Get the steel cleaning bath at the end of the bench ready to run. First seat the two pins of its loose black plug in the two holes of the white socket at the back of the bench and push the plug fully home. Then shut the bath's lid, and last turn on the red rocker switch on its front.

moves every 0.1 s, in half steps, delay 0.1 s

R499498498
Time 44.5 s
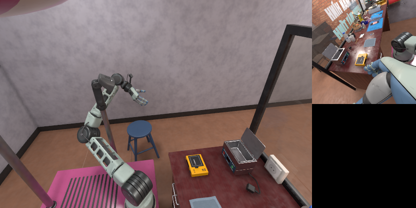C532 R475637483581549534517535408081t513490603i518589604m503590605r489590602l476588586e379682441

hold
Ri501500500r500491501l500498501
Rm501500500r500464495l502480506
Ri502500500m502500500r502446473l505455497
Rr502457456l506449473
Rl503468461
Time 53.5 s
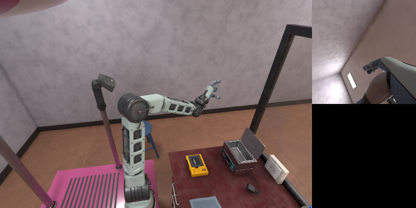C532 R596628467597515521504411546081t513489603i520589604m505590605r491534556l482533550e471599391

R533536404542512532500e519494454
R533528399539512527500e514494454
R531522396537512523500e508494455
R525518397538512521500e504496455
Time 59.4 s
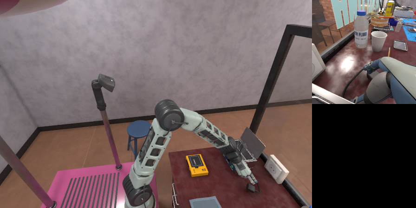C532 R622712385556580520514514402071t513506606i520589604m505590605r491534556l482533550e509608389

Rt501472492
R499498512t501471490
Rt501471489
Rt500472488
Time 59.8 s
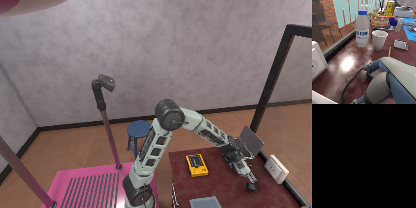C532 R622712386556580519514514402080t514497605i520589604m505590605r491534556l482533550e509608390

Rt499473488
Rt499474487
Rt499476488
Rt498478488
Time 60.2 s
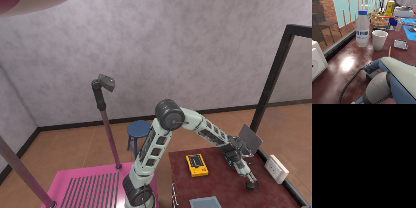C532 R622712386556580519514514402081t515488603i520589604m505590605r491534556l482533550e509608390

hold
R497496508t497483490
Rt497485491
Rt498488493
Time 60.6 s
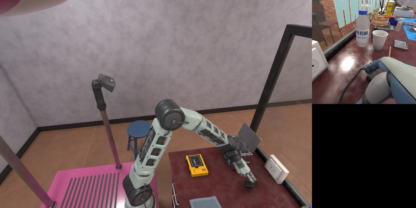C532 R622712387556580519514514402081t513482600i520589604m505590605r491534556l482533550e509608390

Rt499489494
Rt500491495
Rt501493496
Rt501495497
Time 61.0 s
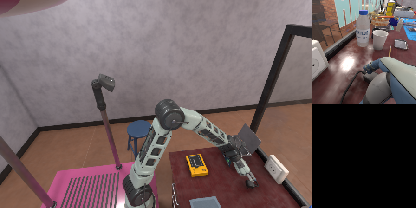C532 R622712387556580519514514402081t511481599i520589604m505590605r491534556l482533550e509608390

Rt502497498
Rt502498499
Rt502500500
R497496499500502500500t501508504i500494501m500496500
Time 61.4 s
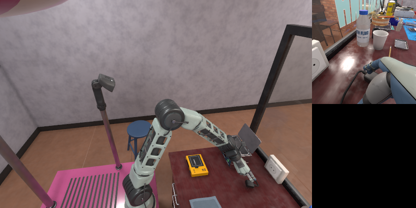C532 R622712387556580520515514402081t512481600i520589604m505590605r491534556l482533550e509608390

R495494491497508504500t501518505i500492501m500488500
R494494480494514510500t500518504i500493501m500488500
R491492475492520515500i500495500m500495500
R488492472490524516500i500496500m500496500
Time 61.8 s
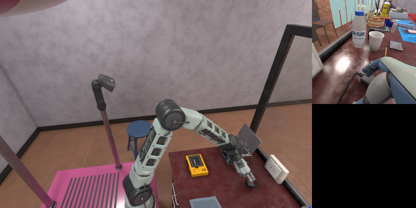C532 R621711384552585511504511401067t513500605i520580606m505578605r491534556l482533550e511608390

R482492471489526517500t500503500i500496500
R482494474489526517500t500505500i500499500m500497500
R483496480492522515500t501516500i500494500m500493499r500500498l500500498
R485496485495516512500t500504500i500498500m500498500r501500500l500500499
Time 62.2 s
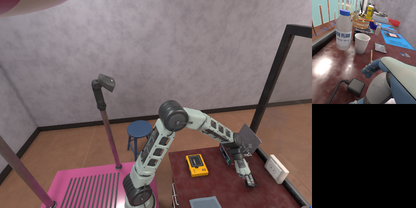C532 R617711378542591496485503401056t513507605i520576606m505574605r491534555l482533550e514610391

R491496491497508506500t500496500m500501500r500500501l500500501
Ri500502500r500500501l500500501
Rt500495500m500502500
hold
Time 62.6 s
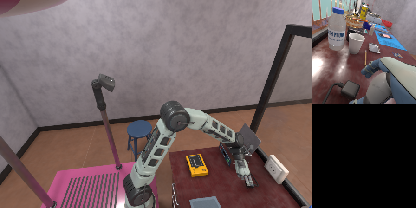C532 R616711376539592493481501402059t513503605i520575606m505575605r492534556l482533550e515611391

R500500500t500502500i500497500m500498500
R508514494497502499500t500507500m500496500r500500499
R514530488496502500500t500502500i500498500m500498500r500499500
R516536487t500509500i500496500m500495500r500500499
R515532490498502501500t500499500i500499500m500501500r500500501
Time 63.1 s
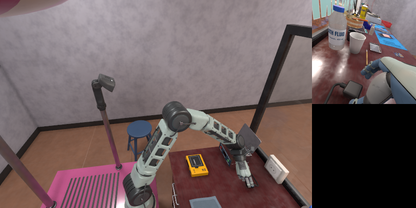C532 R619715375539592491480499402053t513507605i520573606m505572605r492533555l482533550e520614393

R512528494t500498500i500501500m500501500
R510524497i500502500
R506514499
hold
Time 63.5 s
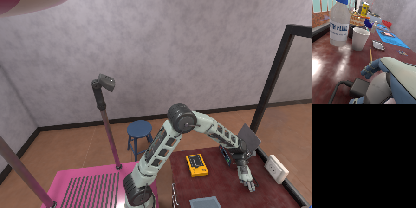C532 R622722373538592490479498402053t513507605i520573606m505573605r492534556l482533550e525617394

Rr500500499
Rt500503500i500497500m500496500
Rt500504500i500496500m500495500
Ri500496500m500495500
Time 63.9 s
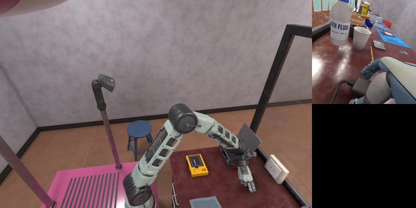C532 R622722373538592490479498402049t513508605i520570606m505570605r492534555l482533550e525617394

R497498499t500504500i500495500m500495500
Rt500504500i500495500m500495500
Rt500504500i500495500m500495500
Rt500504500i500495500m500495500
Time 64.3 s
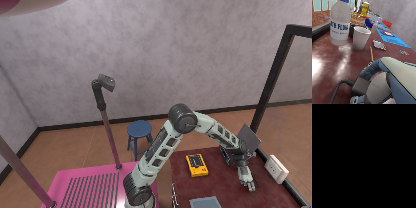C532 R622722373538592490479498402039t513513605i520565606m505564605r492534555l482533550e525617394

Rt500504500i500495500m500495500
Rt500505500i500494500m500495500
Rt500500499i500494500m501500500
Rt500506499i500497499m500497499
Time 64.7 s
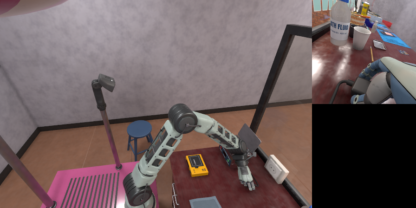C532 R622722373538592490479498402034t513514605i520560606m505560606r492534555l482533550e525617394

Rt501520496i499492498m500492497r500500498l501500498
Rt503532491i498487496m499486495
Rt503534488i498484495m499485494r500500497
Ri498482495m499483494l501500498
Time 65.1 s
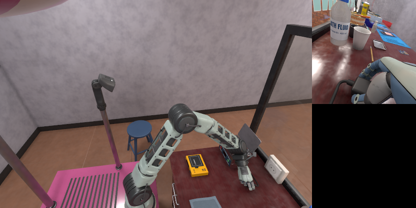C532 R622722373538592490479498402030t513517605i519559605m505559605r492534553l483533548e525617394

Rt503533488r500500498
Rr500500498l500500498
Rr500500498l500500498
hold
R498496501500498500500t504538484i498480493m499481492r500500498l500500498
R499482498499492498500t505541481i498478492m499479491l500501498
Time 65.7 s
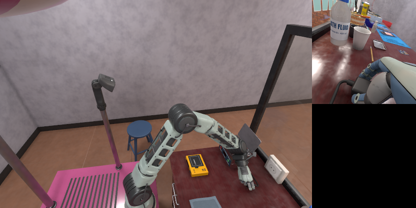C532 R622722373538592490480498402030t512517605i519559606m505559605r492533550l482533545e524617394

R500470496501486497500t505542480i498477491m499478490r500501498
R500466496501476497500
R502470495501466493500l500501499
R502478495500464487500
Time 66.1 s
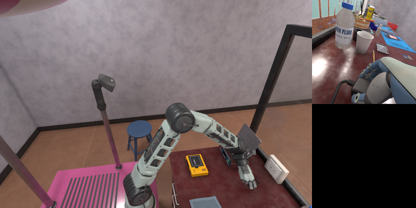C532 R622717373541591496494498400030t513516605i519559605m501558605r492534548l482534543e518612390

R500482496500466482500m504480491r499501499
R501486497499470480500
R501488497500470478500
R502490499499470476500e477492512
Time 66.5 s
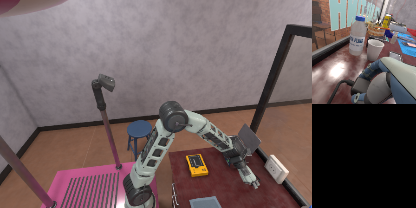C532 R623714372552585507519497402030t513516605i520558605m507558605r491535547l482535543e511609389

R502490499496472475500e483494511
R503490501494472476500
R504492498494470476500
R505492502494470476500
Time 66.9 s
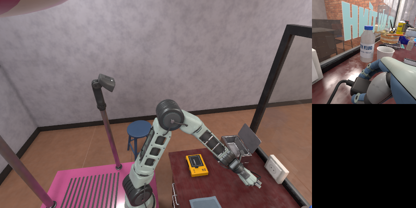C532 R625712372564575517538489408030t513516605i520558605m507558605r491535547l482535543e509608388

R506492503492470477500
R507490505490468481500
R509492504488466481500
R509492504486468482500
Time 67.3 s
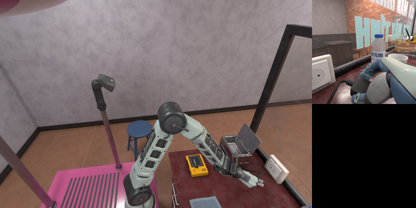C532 R627711373570566528555475420030t513516605i520558605m507558605r491535547l482535543e512608382

R512492505485468485500
R512494505484468486500
R512494505484468486500
R513494507484468486500
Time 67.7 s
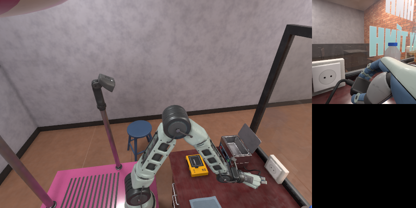C532 R629710374569562537568460439030t513516605i520558605m507558605r491535547l482535543e517610377

R513494507481468485500
R514494509481468485500
R514494509480468488500
R514498509480470488500
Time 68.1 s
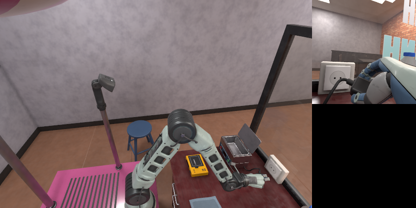C532 R633709376566561545575446462030t514516605i520558605m507558605r491535547l482535543e522612373

R514496509479470486500
R514496509479472486500
R515498510478472484500
R515498510478472484500
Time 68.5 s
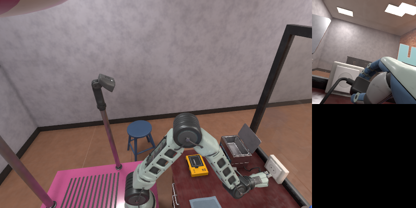C532 R636708378562562549575434488030t514516605i520558605m507558605r491535547l482535543e528615370

R514498509476474485500
R514498509476474485500
R515500510475474486500
R515500510475474486500
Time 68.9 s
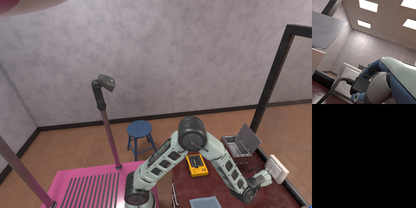C532 R639709380559564550566427515030t514516605i520558605m507558605r491535547l482535543e533619369

R513500511475476486500
R513502511474476484500
R513500511474476484500
R512500510474478484500
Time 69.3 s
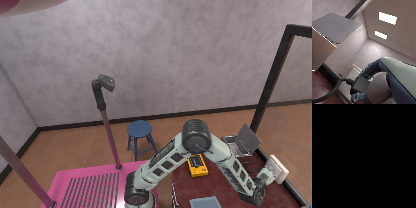C532 R643709382556567548553426541030t514516605i520558605m507558605r491535547l482535543e537622369

R511502512474478484500e517514511
R511502512473480483500e516514514
R510502511473480483500
R508502511473480483500t503543479i497479492r500501500l500501500
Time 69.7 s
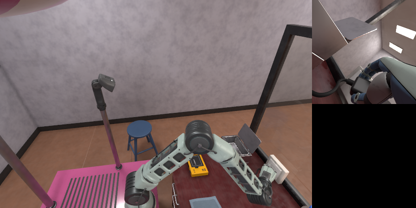C532 R645710384557570543536431563030t514516605i520558605m507558605r491535547l482535543e540624371

R507504510474482480500
R507504510474484480500
R507504510472486481500
R506504511473486478500
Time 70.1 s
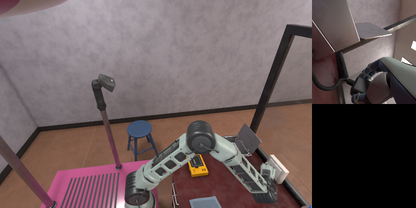C532 R648711386562569537517442580030t513516605i520558605m507558605r491536547l482535543e541626373

R505506509472486476500
R504506507473490478500
R503506510472490476500
R503506510472490476500
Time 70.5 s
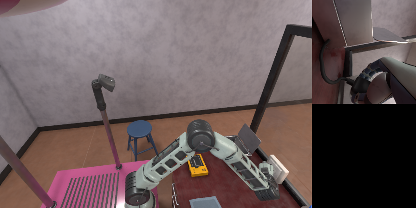C532 R649713388570565529501459591030t513516605i520558605m507558605r491536547l482536543e541626376

R502508508471492475500
R499508507471494475500
R499508507471496475500m497478489
R499508507474496475500
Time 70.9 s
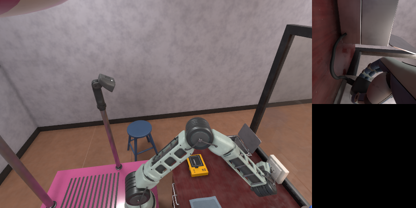C532 R650715389580557520490481598030t513517605i520559605m507559606r491536547l482536543e540625380

R498508505477498478500e496500522
R499506503482500482500
R497504504487500489500
R498500501492500493500
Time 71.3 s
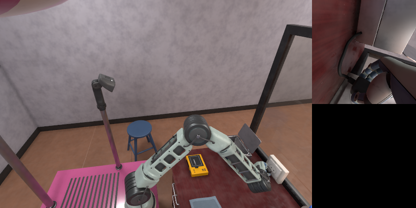C532 R651717390587547512487498599029t515517604i518560605m502558606r491536547l482536543e539625384

hold
Rt501541480i499476492m502479489
hold
hold
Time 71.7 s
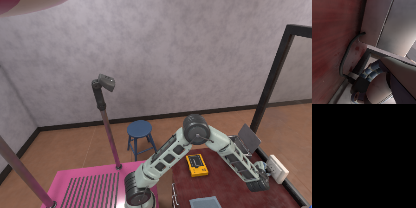C532 R650717390588546511487500599029t515517604i520560605m505559606r491536547l482536543e539625384

R500496500497498499500
hold
R498494501495498498500
R498494501495498498500
